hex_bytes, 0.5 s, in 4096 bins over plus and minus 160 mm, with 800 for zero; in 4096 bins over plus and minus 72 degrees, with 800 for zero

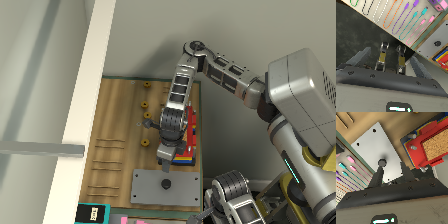R 51 1167 783, 0 100 1, 36 -1 93, 48. L 164 1028 488, 0 100 0, -31 0 95, 110. Base. Camera 2103, 3 76 65, 100 -4 0

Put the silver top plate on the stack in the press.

7BD6429198037FE62E90B800800800800800800000800800800
